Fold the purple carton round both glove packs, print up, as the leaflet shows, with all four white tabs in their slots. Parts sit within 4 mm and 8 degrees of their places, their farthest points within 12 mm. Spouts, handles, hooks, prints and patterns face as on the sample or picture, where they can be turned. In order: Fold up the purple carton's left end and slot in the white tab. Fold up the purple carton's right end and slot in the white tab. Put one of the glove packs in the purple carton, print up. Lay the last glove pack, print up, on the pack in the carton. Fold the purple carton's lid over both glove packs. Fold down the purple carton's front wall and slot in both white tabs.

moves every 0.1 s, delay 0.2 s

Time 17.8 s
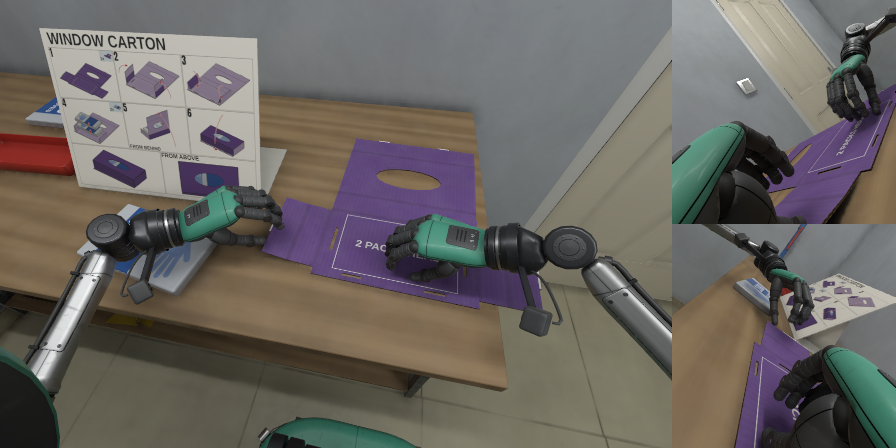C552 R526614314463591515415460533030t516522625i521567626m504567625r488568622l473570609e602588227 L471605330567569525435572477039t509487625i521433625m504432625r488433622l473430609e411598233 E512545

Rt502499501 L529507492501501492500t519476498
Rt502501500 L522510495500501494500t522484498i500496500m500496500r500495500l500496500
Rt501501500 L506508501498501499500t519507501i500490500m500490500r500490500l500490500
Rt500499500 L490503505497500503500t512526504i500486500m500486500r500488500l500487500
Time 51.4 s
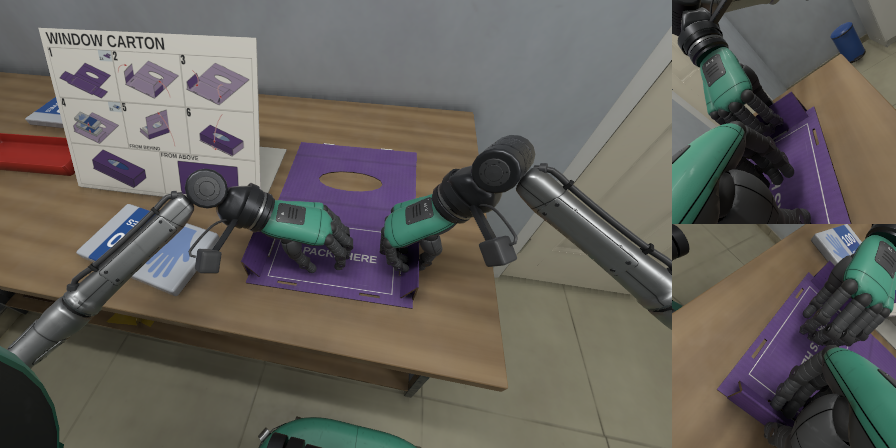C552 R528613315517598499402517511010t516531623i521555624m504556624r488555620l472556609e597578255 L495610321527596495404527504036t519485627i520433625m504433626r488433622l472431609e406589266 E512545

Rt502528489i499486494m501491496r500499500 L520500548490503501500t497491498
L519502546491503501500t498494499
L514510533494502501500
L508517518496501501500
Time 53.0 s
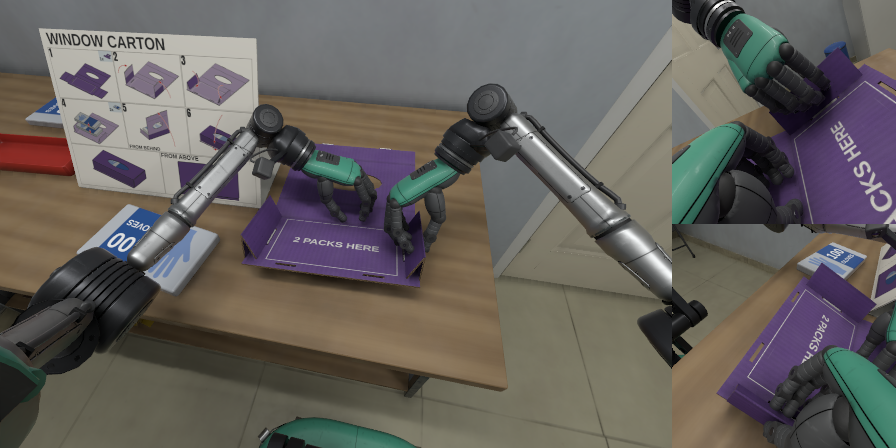C552 R529604322507584447401511504009t517531624i522553623m504556624r487553620l472556609e579569275 L505614344524594477403525505023t515471623i520433625m504433626r488433622l472431609e428585289 E512545

R500498504497500500500e498490506 Lt499507501
R499500498505500498500e512498496 L500505498
R498504492514500496500i498490495r501497499 L500499498t499508501
R497507487520500495500 L499491499
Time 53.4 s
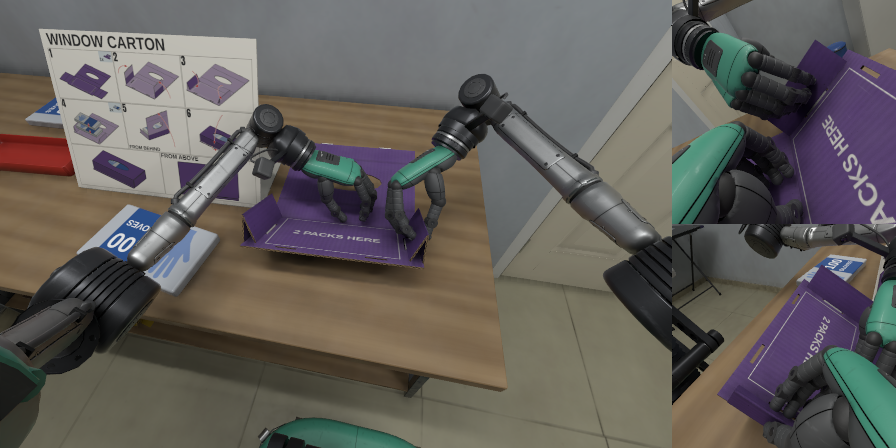C552 R530602324505577437400509502009t517530624i522553623m504556624r487553621l472556609e577564278 L505614344524594477403525505023t514471624i520433625m504433626r488433622l472431609e428585289 E512545

R497510484524501495500 L499477499t501507502
R497511484523501495500 L498463500t501504501i501497500m500497500r500497500l500497500
R498509488517500496500 L492457499501497500500t501505500i501491500m500491500r500491500l500491500
R498506492511500497500t501522493i500492497m501493497r500497499 L482459498502493500500t501508499i500486500m500486500r500489500l500486500
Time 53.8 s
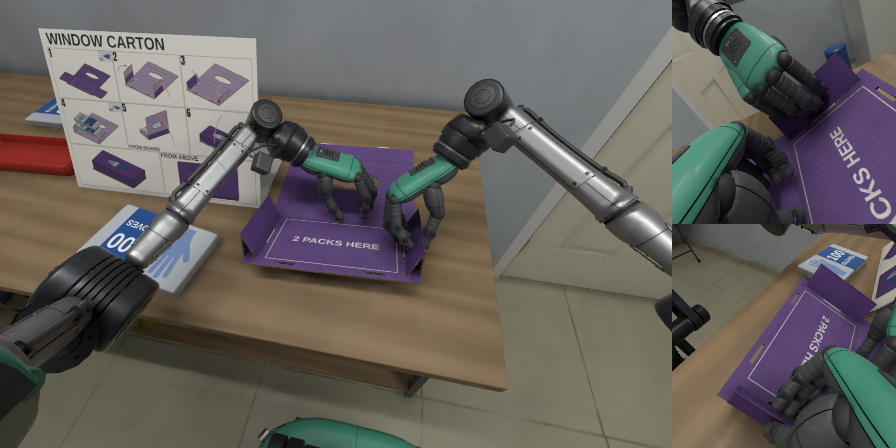C552 R528606319510592463401514506009t517531624i520553623m504556624r488553621l472556609e591569268 L505606344524594477403525505032t514480626i521433625m504433626r488432622l472430609e427583290 E512545

R499503497505500499500t500508498i500497499m500498499r500499500 L464468496505486501500t501513499i500484500m500485500r500487500l500484500
R499499499t500499500i500501500m500501500r500501500l500501500 L449476494507480502500t500515499i500483500m500483500r500485500l501487499
R500494501t500499500m500502500r500502500l500502500 L440481491507477502500t500517500i500483500m500483500r500483500l501489497
R500488502t501499500i500502500m500503501r500503500l500503500 L439482491507477502500t500517499i500484499m500482499r500482500l500487494
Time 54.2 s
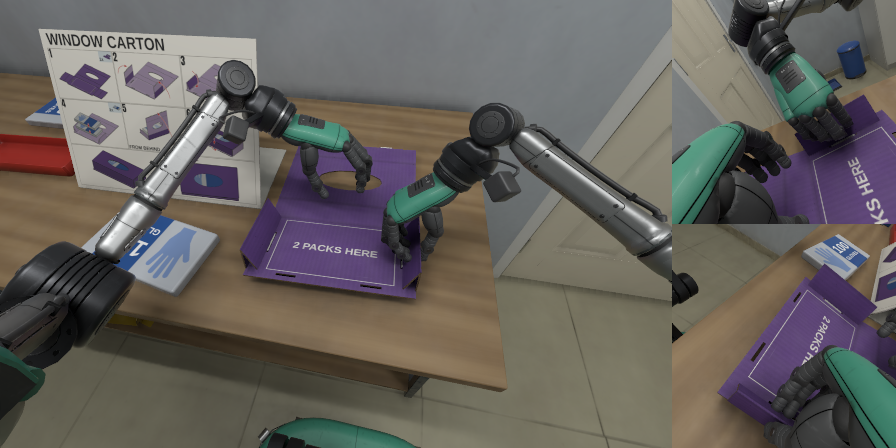C552 R528608318512596473401515507011t516529624i520554623m504556624r488553621l472556609e594570264 L492592343525596488404524489063t515492625i521414626m504414626r488416622l472411609e413582284 E512545

R501481505t501498499i500502500m500503500r500504500l500503500 L439484491507477502500t500514498i500489499m500486499r500484500e454493452
R503474507502502501500t500497499i500503500m500503500r500504500l500503500 L440487491507477503500e462493450
R512470509508507504500t499493500i500511501m500511500r500512500l501509500 L440495490503477503500i500496499r500495499l499494497
R521470510515513508500t499490501i501517502m500514501r500516501l500517500e530493477 L440505490499477504500
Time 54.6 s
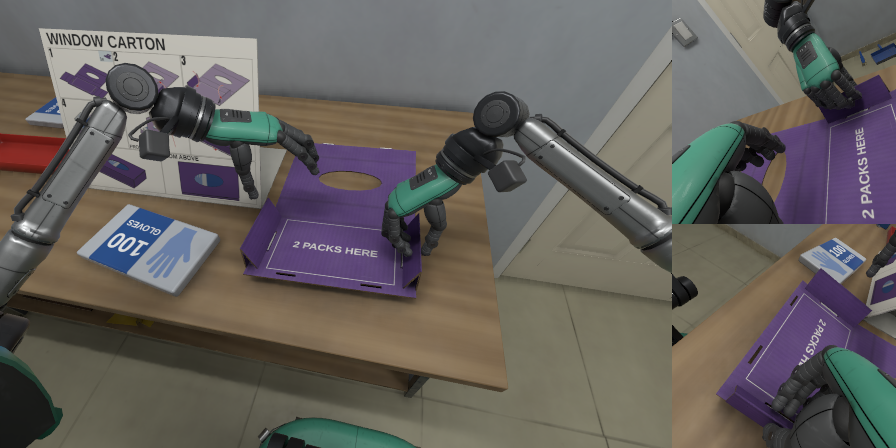C552 R528603319512595473401515507015t517527624i520556623m504559624r488557621l472559609e594568266 L470586340525597504410525464096t515510623i521397625m504396625r488396622l473401605e394580264 E512545

R531474509519518511500t499486501i501521502m500518501r500519501l499517501 L441514489495477504500
R536478508520520514500t499484500i501520501m500519501r500520500l499521500 L443520489493476505500
R544484507519521515500t499483500i500519500m500518500r500515501l501518498 L443524489492476505500
R549489506517520516500t499483500i500517500m500518500r500517500l501516495 L442525489491477505500
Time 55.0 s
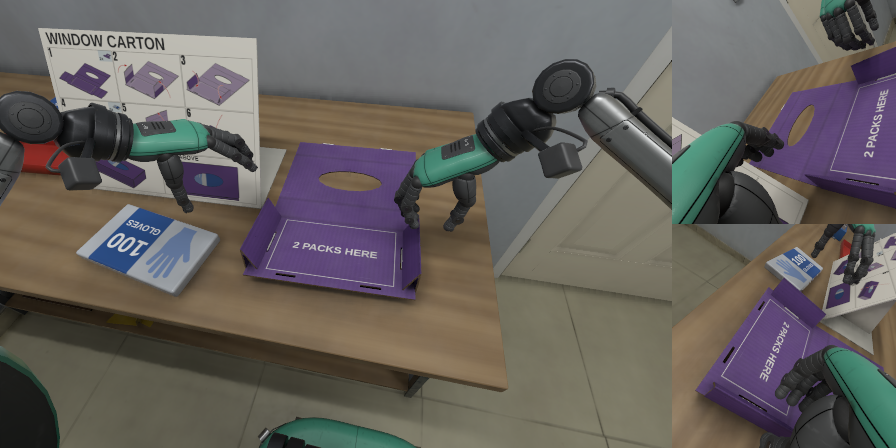C552 R537591324497600493404499528047t516515625i521577626m504577625r488576622l471578610e608566253 L446588336518598510426520436096t515512623i521395624m504394625r488393621l472396602e389580245 E512545

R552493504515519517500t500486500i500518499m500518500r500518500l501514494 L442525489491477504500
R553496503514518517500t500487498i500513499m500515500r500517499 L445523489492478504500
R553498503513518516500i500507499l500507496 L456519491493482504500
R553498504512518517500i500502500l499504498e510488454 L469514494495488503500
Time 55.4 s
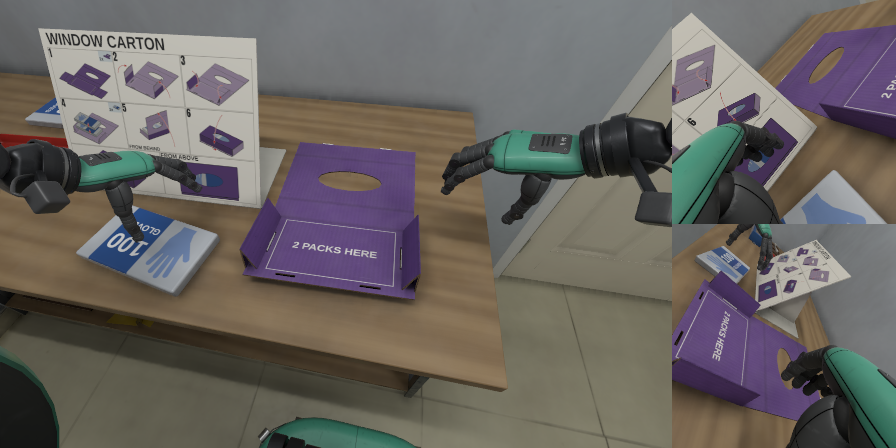C552 R558586327474594524422465552096t515492624i521603625m504603626r488602622l473600605e619564228 L420599331510599503452508412096t515512623i521394624m504394625r488393621l472396602e390582232 E512545

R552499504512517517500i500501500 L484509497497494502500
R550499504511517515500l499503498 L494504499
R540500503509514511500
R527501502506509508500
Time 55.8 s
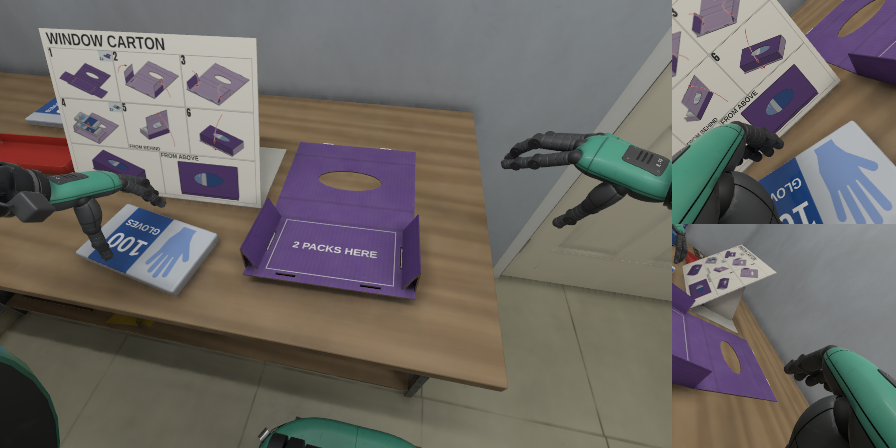C552 R576584329463582544443443559096t515488623i521605624m504606625r488606622l472603603e621562212 L412602330507600499462502407096t515512623i521394624m504394625r488393621l472396602e391582229 E512545

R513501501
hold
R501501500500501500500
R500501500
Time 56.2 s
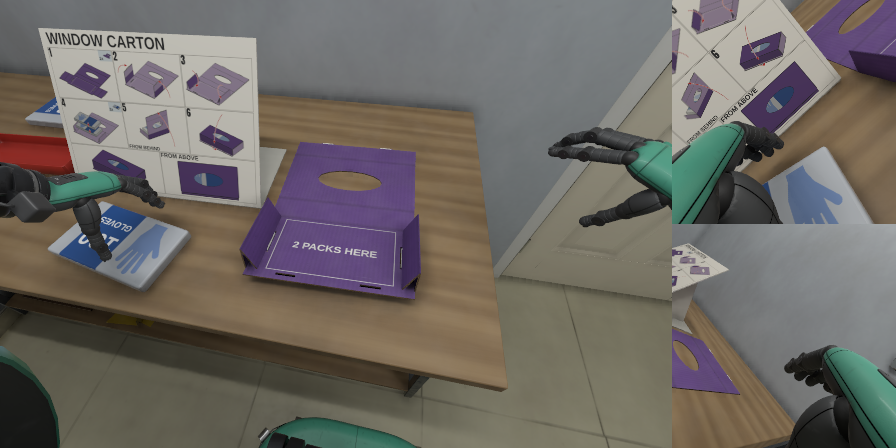C552 R585584331461574554456433560096t515488623i521606624m504606625r488606622l473601604e618566208 L412602330507600499462502407096t515512623i521394624m504394625r488393621l472396602e391582229 E512545

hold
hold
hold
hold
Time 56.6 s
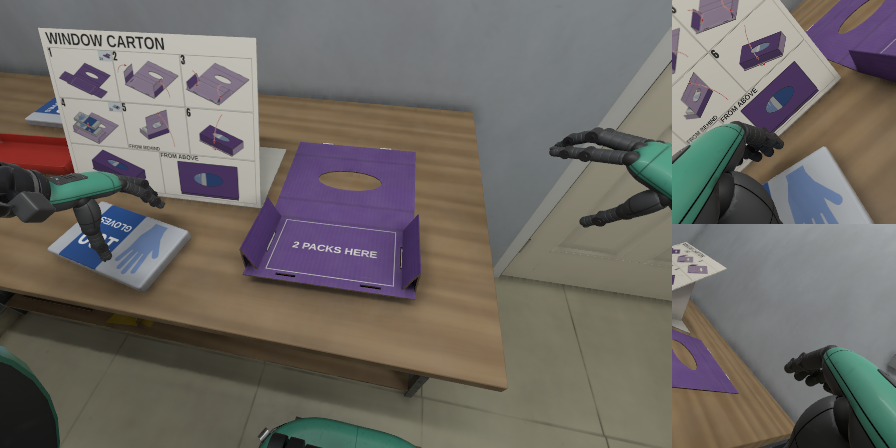C552 R585584331461574554456433560096t515488623i521606624m504606625r488606622l473601604e618566208 L412602330507600499462502407096t515512623i521394624m504394625r488393621l472396602e391582229 E512545

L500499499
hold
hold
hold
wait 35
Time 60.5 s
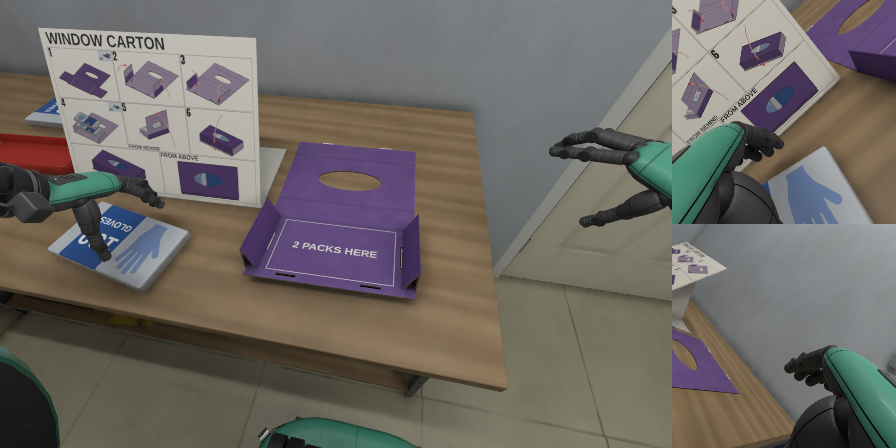C552 R585584331461574554456433560096t515488623i521606624m504606625r488606622l472603603e618566208 L412602329507600499462502407096t515512623i521394624m504394625r488393621l472396602e391582229 E512545

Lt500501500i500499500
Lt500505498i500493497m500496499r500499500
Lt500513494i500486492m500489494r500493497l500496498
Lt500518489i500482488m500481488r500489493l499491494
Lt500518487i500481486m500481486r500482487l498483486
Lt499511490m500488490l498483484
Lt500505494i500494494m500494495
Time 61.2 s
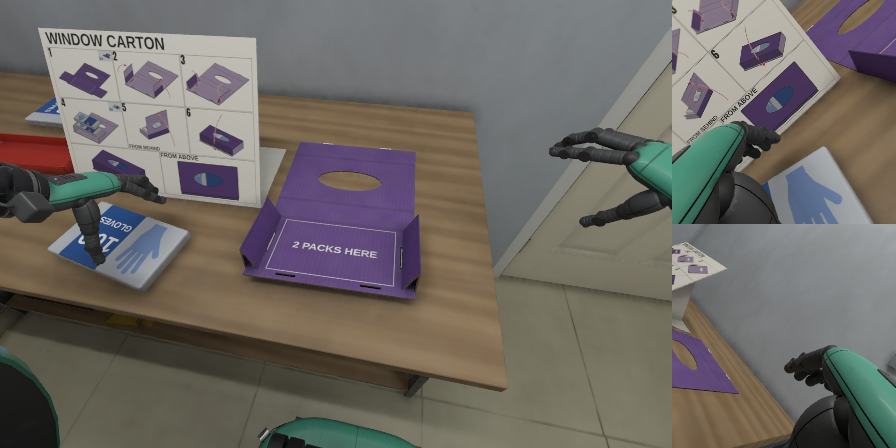C552 R585584331461574554456433560096t515488623i521606624m504606625r488606622l472603603e618566208 L412602329507600499462502407096t515528615i521379616m504379616r488384616l471390599e391582229 E512545

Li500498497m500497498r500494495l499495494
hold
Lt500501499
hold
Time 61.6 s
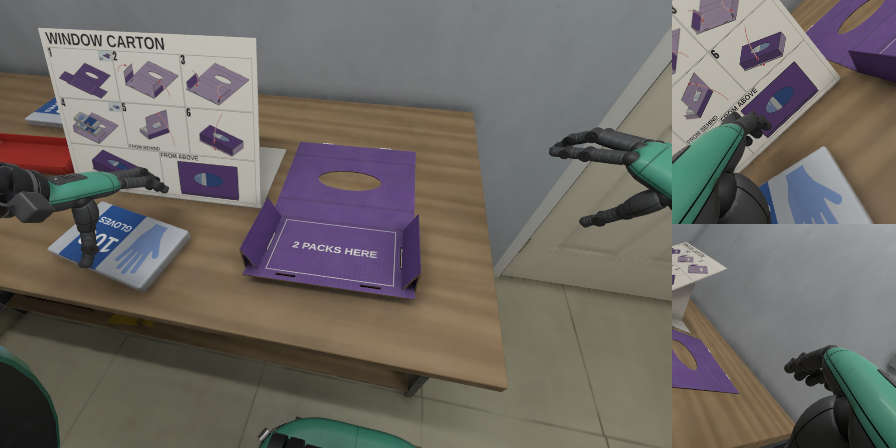C552 R585584331461574554456433560096t515488623i521606624m504606625r488606622l472603603e618566208 L412602329507600499462502407096t515536607i521370607m504370609r487370605l469375584e391582229 E512545

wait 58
L495501501t500498502i500502502m500503502r500502502l501501502
L488503502t500497502i500502501m500502501
L478506503t500498502i500502502
L470510504500500499500t500498502m500501501r500502501
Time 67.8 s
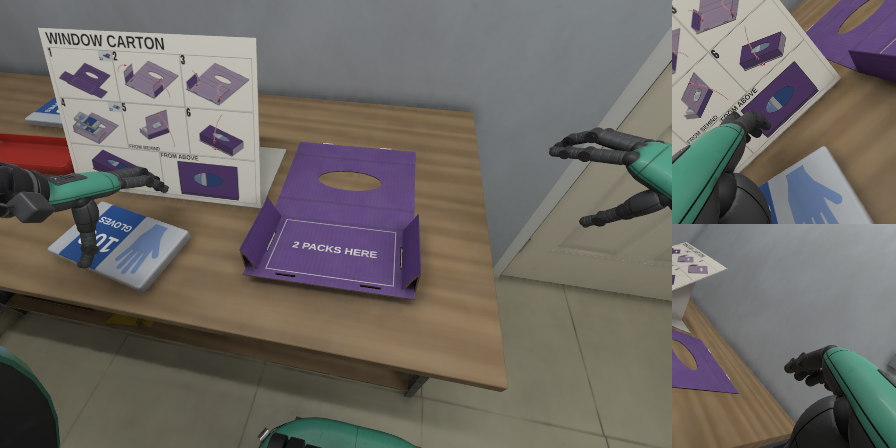C552 R585584331461574554456433560096t515488623i521606624m504606625r488606622l472603603e618566208 L411602330507600499462502407096t515536607i521371608m504371609r487370606l470376585e390582229 E512545

L471515504t500500501i500501501l500500499
L477520504t500498501i500502501m500501501r500503502l500501501
L488523502t500493505i500505503m500503502
L496522500t500498501i500500501m500501500
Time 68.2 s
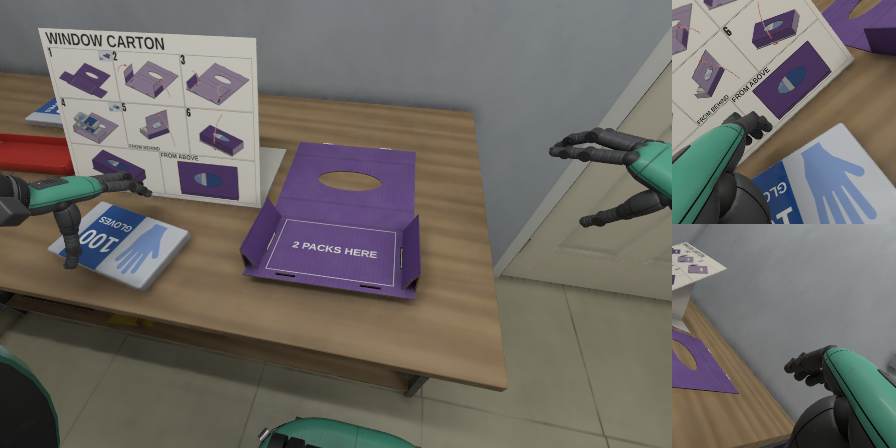C552 R585584331461574554456433560096t515488623i521606624m504606625r488606622l472603603e618566208 L399609331508600499462502407096t515533609i521373609m504372611r488373607l471379589e391582230 E512545

L500517499t500494504i500503502m500502501l500499499
L500511499t500502500i500500501m500502502r500501501l501503503
L500505500t500496503i500506505m500507506r500507506l501508507
L500502500t500493505i500511508m500511509r500511509l501511510
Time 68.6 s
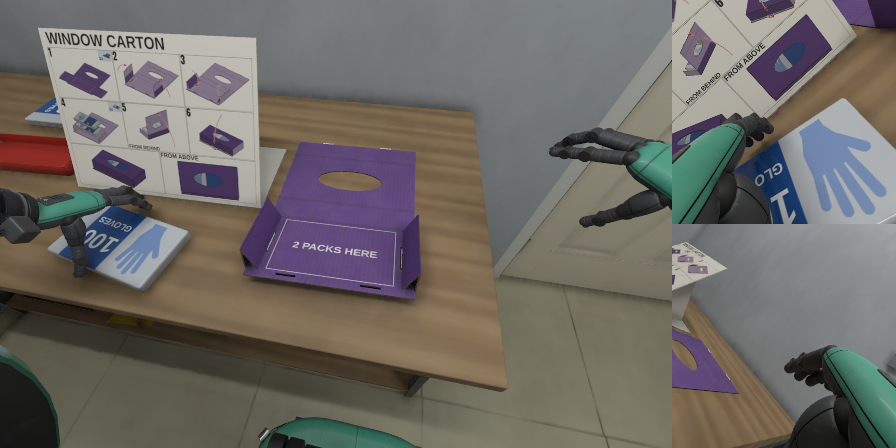C552 R585584331461574554456433560096t515488623i521606624m504606625r488606622l472603603e618566208 L398615332508600499462502407096t515528613i521376612m504374612r488374609l471380589e392583229 E512545

Lt500490506i500513509m500512509r500512508l500511508
Lt500495504i500507505m500512508r500513507l500510507
Lt500498501i500503501m500500499r500502501l500499499
Lt500490504i500506501m500499497r500502501
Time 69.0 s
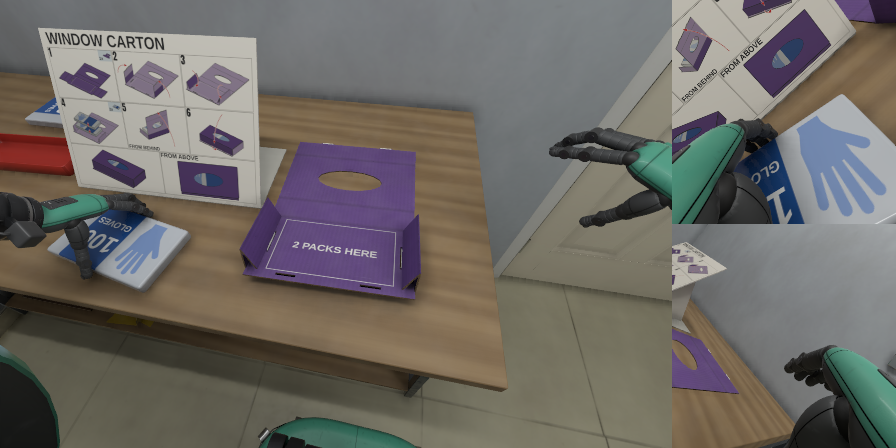C552 R585584331461574554456433560096t515488623i521606624m504606625r488606622l472603603e618566208 L398616332508600500462503407096t515525616i521383618m504384621r488384617l472393600e392583229 E512545

Lt500482506i500508502m500500497
Lt499484505m500504499r500503501
Lt499480505i500514505m500509503r500504501l500502502
Li500515506m500510504l500505504
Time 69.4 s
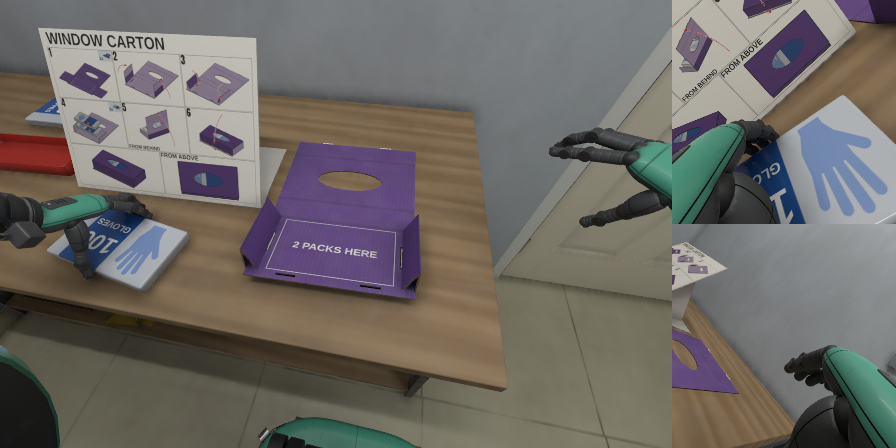C552 R585584331461574554456433560096t515488623i521606624m504606625r488606622l472603603e618566208 L398616332508600499462502407096t515520618i521385618m504385619r487385618l472390598e392583229 E512545

Lt499483505
hold
Lt499483504m500507502
Lt499482504i500512504m500507502l500501501
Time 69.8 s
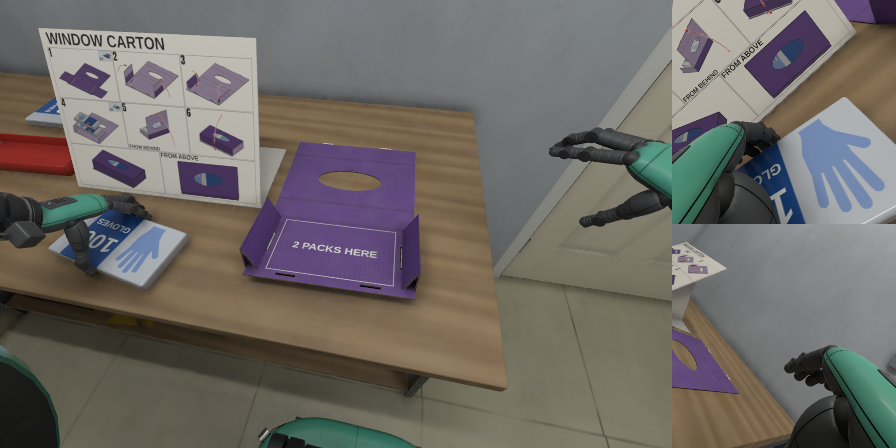C552 R585584331461574554456433560096t515488623i521606624m504606625r488606622l472603603e618566208 L398616332508600500462503407096t515517620i521389621m504390622r487388618l472395602e392583229 E512545

hold
Lt499486503i499513505m500509503r500502501
hold
hold
hold
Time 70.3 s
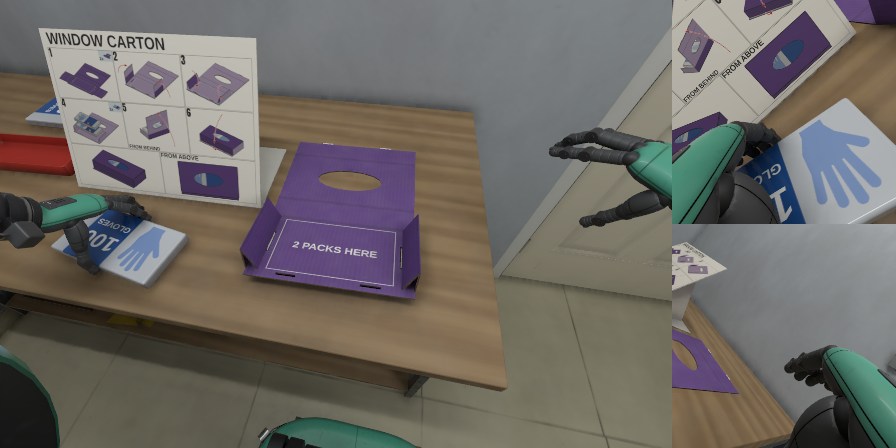C552 R585584331461574554456433560096t515488623i521606624m504606625r488606622l472603603e618566208 L398616332508600500462503407096t514513621i521390622m504390623r488389619l472396603e392583229 E512545

L500502500
L500497500
L500489500i500512503m500509502l500501500
L500477500t500486503i500514505m500510503l500502501
L500466500
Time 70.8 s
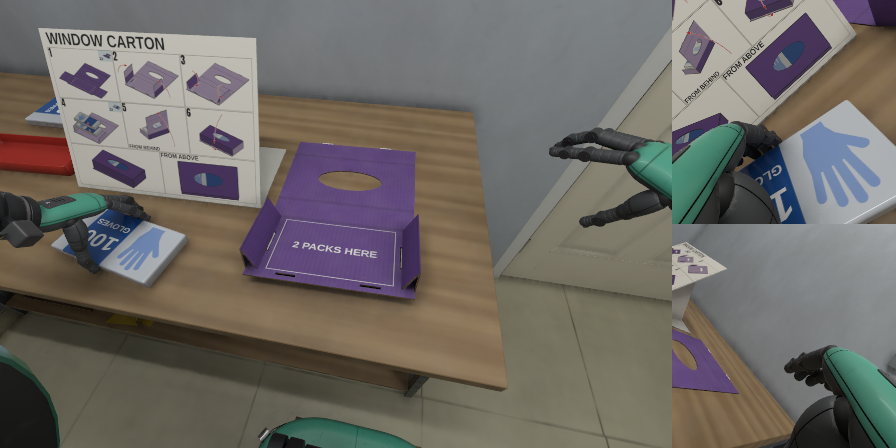C552 R585584331461574554456433560096t515488623i521606624m504606625r488606622l472603603e618566208 L398614331508600500462503407096t514512622i521391623m504392624r488390619l472397603e392583229 E512545

L502459499500501500500
L505458498500505500500t500484503i499511503m500507501r500501500
L517465495500515500500
L530475493500526500500
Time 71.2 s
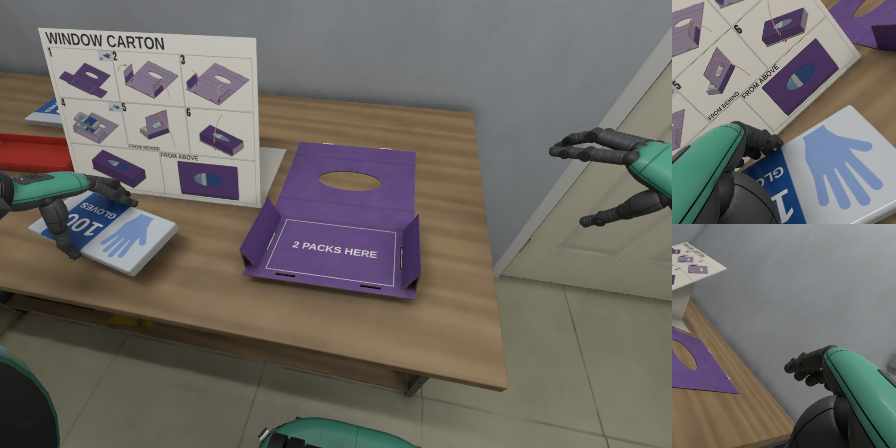C552 R585584331461574554456433560096t515488623i521606624m504606625r488606622l472603603e618566208 L399599331508600499460503408096t514513622i521393624m504394626r488391619l472398604e389580232 E512545

L538487494500532500500
L540494495500535500500
L540499496500535499500
L540500496500535499500t501483503i500508503r500499500
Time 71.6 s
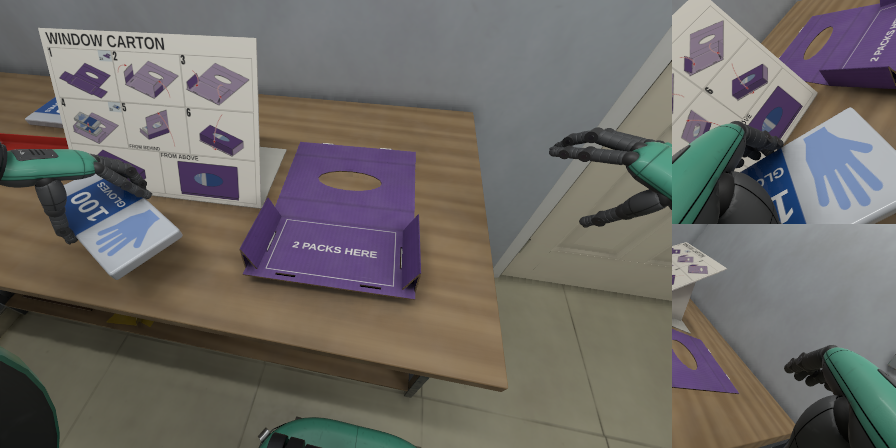C552 R585584331461574554456433560096t515488623i521606624m504606625r488606622l472603603e618566208 L414592328506600496422502437096t514513622i521394624m504394626r488391619l472398604e385575238 E512545

L540500497500535499500
L540500497500535499500
L540500497500535499500
L541500496500535499500
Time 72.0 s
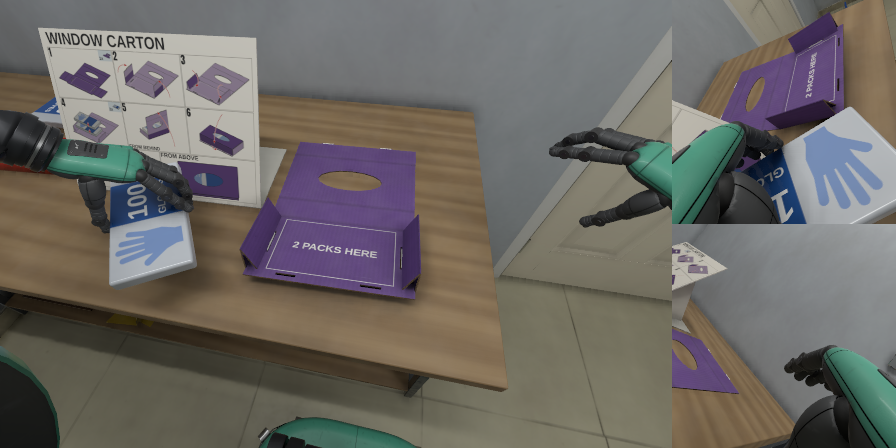C552 R585584331461574554456433560096t515488623i521606624m504606625r488606622l472603603e618566208 L428592327504600494403502475096t514513622i521394624m504394625r488390619l472398604e382569250 E512545

L541500497500535499500e510492542
L542500499500535499500e522507545
L544500501500535499500e532516547
L545500502500535499500e534509548
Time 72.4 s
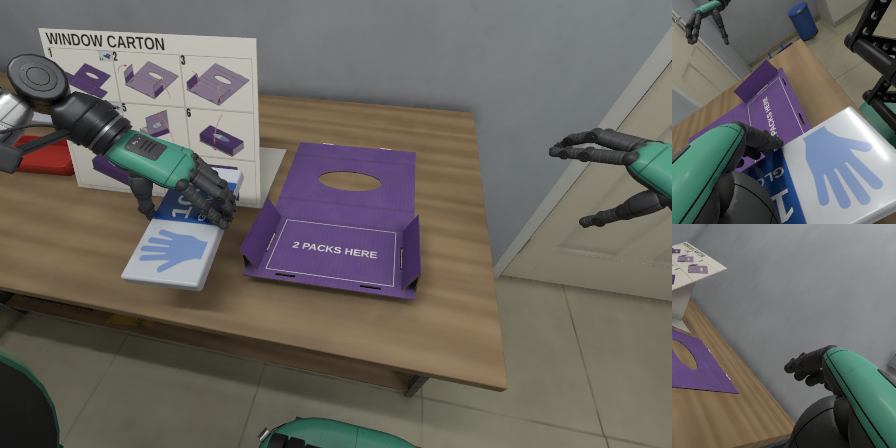C552 R585584331461574554456433560096t515488623i521606624m504606625r488606622l472603603e618566208 L447593325500600492405503530096t515513622i521394624m504394625r488390619l472398604e385565267 E512545

L544499503500534499500e534499546
L543498504501534499500e534491544
L542499504501534499500e536487542
L541499504501535499500e538483540
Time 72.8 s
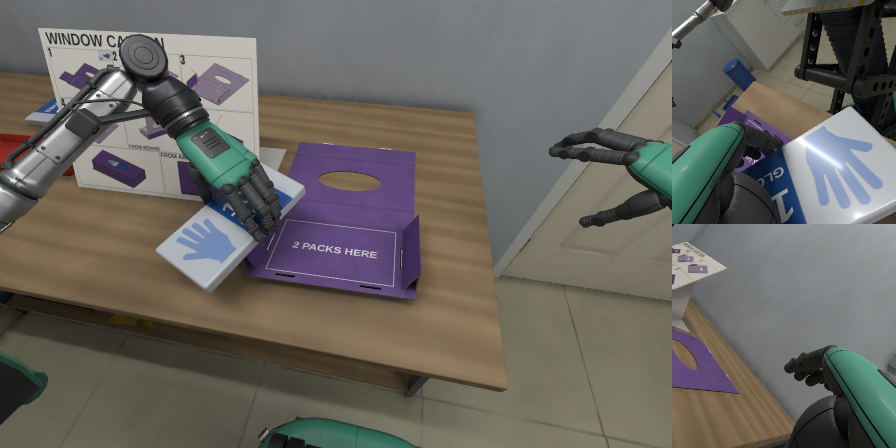C552 R585584331461574554456433560096t515488623i521606624m504606625r488606622l472603603e618566208 L462593326497600493426503568096t515513622i521394624m504394625r488390619l472398604e400567286 E512545

L540499504500535500500e541480537
L541499504500534500500e544477534
L542499505501534499500t501483503i499508502m501507501r500501500e547474531
L542499506501534499500e550468528
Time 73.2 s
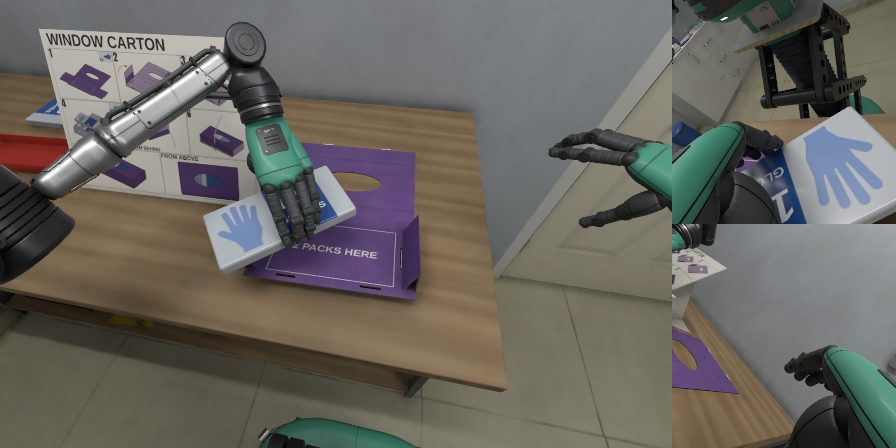C552 R585584331461574554456433560096t515488623i521606624m504606625r488606622l472603603e618566208 L481593329494600495473503596096t515513622i521394624m504394625r488390619l472398604e417559301 E512545

L541500515500532499500e556461524
L538500525500527499500e562458518
L526499529501517500500e552467509
L513499525e536479503
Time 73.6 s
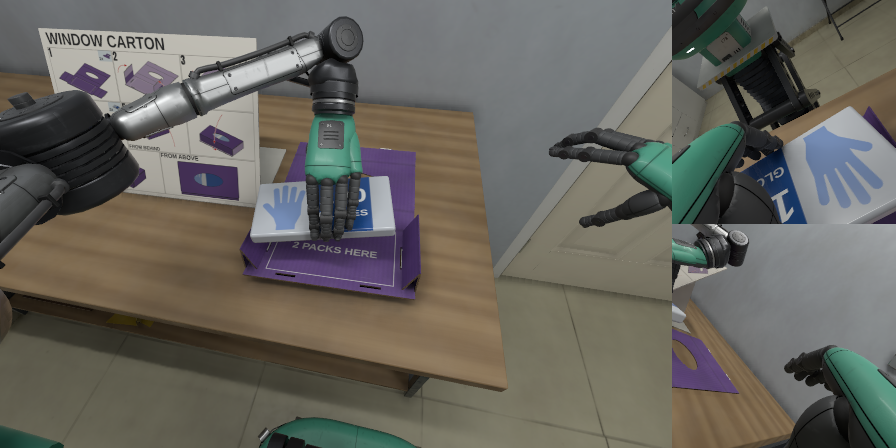C552 R585584331461574554456433560096t515488623i521606624m504606625r488606622l472603603e618566208 L497592336493600498515503599096t515513622i521394624m504394626r488391619l472398604e439544311 E512545

L503500514e516490500
L500500505501500499500
hold
hold
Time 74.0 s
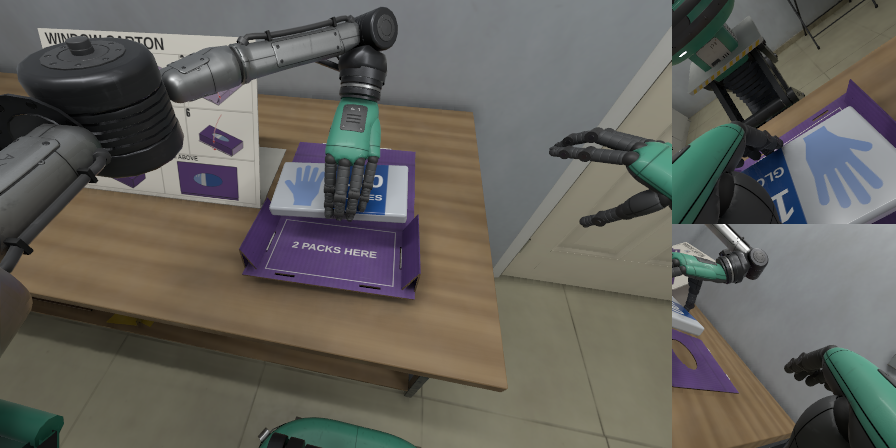C552 R585584331461574554456433560096t515488623i521606624m504606625r488606622l472603603e618566208 L498592342493600499518503598096t515513622i521394624m504394626r488391619l472398604e449538312 E512545

Lt500483503i499506502r500499500
L500499500
hold
hold
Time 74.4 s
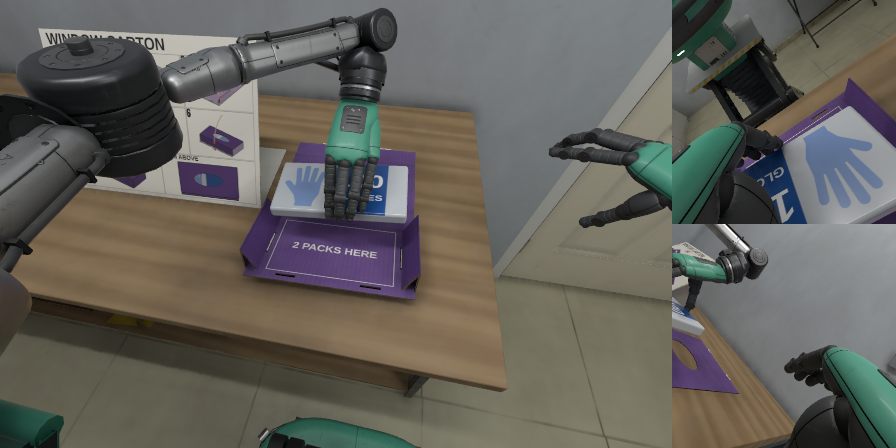C552 R585584331461574554456433560096t515488623i521606624m504606625r488606622l472603603e618566208 L498592342493600499518502598096t515512622i521393624m504394626r488390619l472398604e449538312 E512545

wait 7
Lt499483503i500507502m500508501r500501500
hold
hold
hold
hold
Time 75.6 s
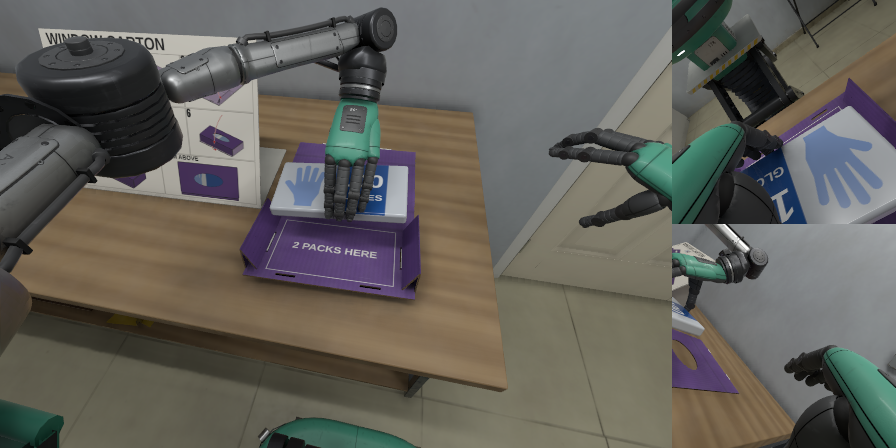C552 R585584331461574554456433560096t515488623i521606624m504606625r488606622l472603603e618566208 L498592342493600499518502598096t514512622i521393624m504394626r488391619l472398604e449538312 E512545

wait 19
Lt501482503i499506502m501509501r500499500
hold
hold
hold
hold
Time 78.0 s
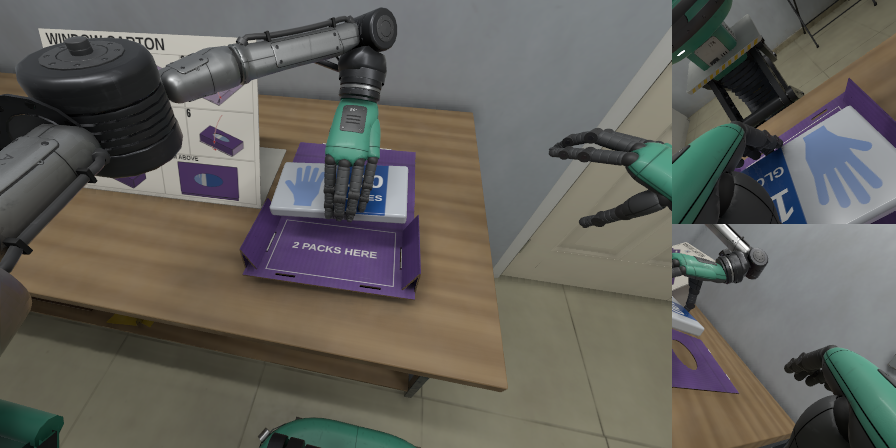C552 R585584331461574554456433560096t515488623i521606624m504606625r488606622l472603603e618566208 L498592342493600499518502598096t515512622i521393624m504394626r488390619l472398604e449538312 E512545

hold
hold
hold
hold
hold
hold
hold
hold
hold
hold
Lt499482503m500509501r500501500
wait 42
L499500495
L498501489499501500500e491496501
L496502480498501501500e486491501
L495503473498501502500e482488500
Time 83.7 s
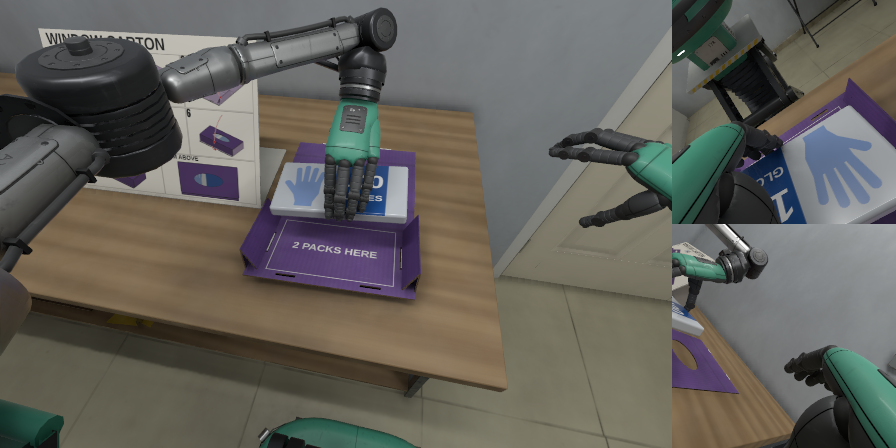C552 R585584331461574554456433560096t515488623i521606624m504606625r488606622l472603603e618566208 L498593340493600499518502598096t514512622i521393624m504394626r488391619l472398604e447538312 E512545

L494507470498500502500e482493500
L494512472498500502500
L496522482
L498531492
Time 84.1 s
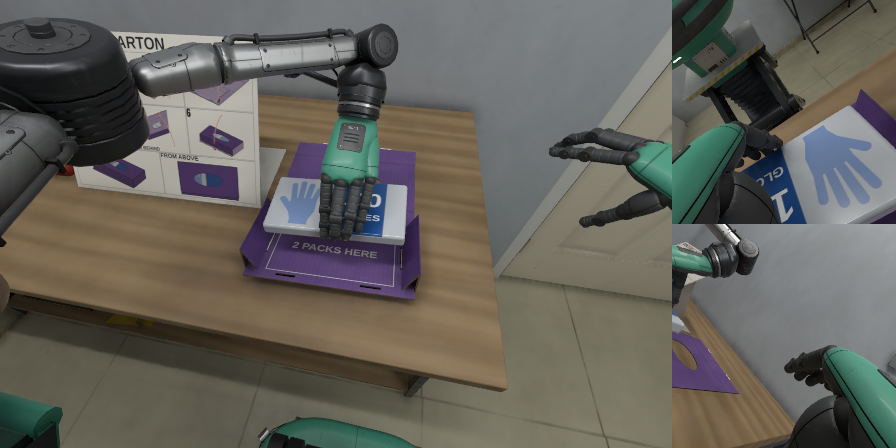C552 R585584331461574554456433560096t515488623i521606624m504606625r488606622l472603603e618566208 L496595330490599497518505598096t514512622i521393624m504394626r488391619l472398604e440535312 E512545

L499531498
L500525500
L500519500
L500516499e505505500
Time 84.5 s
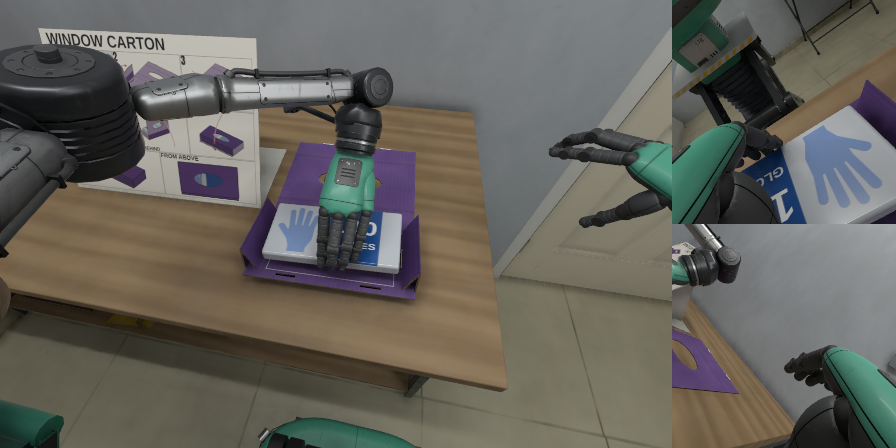C552 R585584331461574554456433560096t515488623i521606624m504606625r488606622l472603603e618566208 L495606326490599496519506598096t514512622i521393624m504394626r488391619l472398604e440541312 E512545

L500512500
L500508500t499486503i500505502m501507501r500499500
L500504500t500495501i500502500m500502500r500499500
L500501500t500501500i500499500m500499500
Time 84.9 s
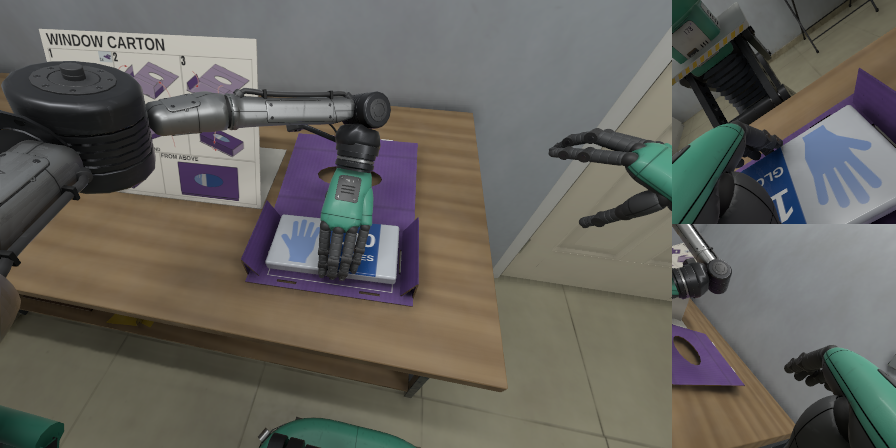C552 R585584331461574554456433560096t515488623i521606624m504606625r488606622l472603603e618567208 L495613327490599496519506598096t514512622i521393624m504394626r488391619l472398604e442544311 E512545

Lt500501499i500499499m500499499r500499499l500498499
Lt500502499i500498499m500499499r500498498l500497498
Lt500501498i500497498m500498498r500497498l500497498
Lt500504498i500492495m500493496r500494496l500494496
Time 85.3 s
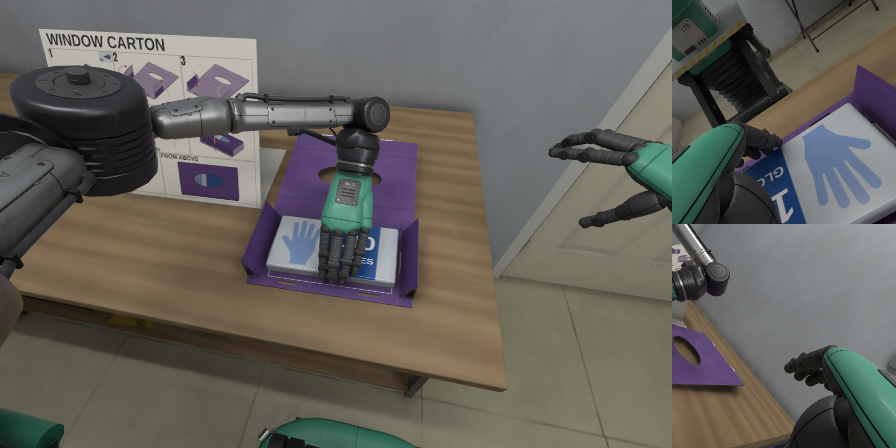C552 R585584331461574554456433560096t515488623i521606624m504606625r488606622l472603603e618567208 L495614327490599496519506598096t514515621i521392623m504391625r487390619l472397603e442544311 E512545

Lt501512493i500486490m500489492r500488492l500490493
Lt504518486i500482486m500486490r500486490l499487490
Lt500512491i500489491r500491494
Lt499503497i500496496r500497499l500495495
